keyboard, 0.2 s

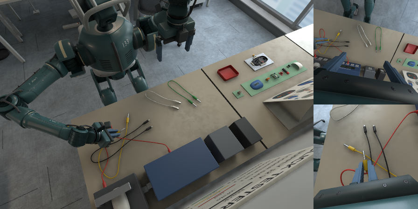R -203 751 263, 46 82 35, 62 -1 -79, 12. L 62 427 468, 0 100 0, 90 0 44, 110. Base. Camera 813, 0 87 49, 100 0 0

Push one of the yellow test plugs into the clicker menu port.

R> a2 r12 s22 e14 x12
